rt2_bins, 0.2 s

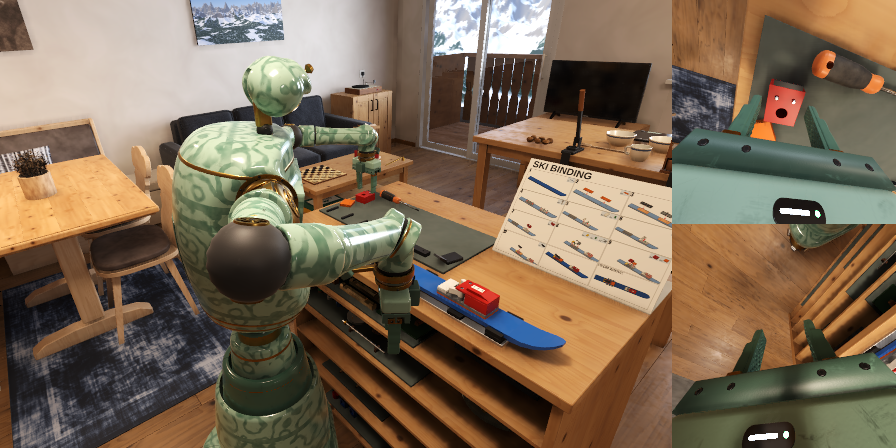R 282 -371 129, 0 0 -100, 17 98 0, 54. L 436 555 59, -1 0 -100, 58 -81 0, 61. Base. Camera 112 -943 653, 12 89 -44, 99 -15 -4

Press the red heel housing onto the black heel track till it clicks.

0 128 128 128 128 128 128 130 129 128 119 126 128 128 114 128 128 128
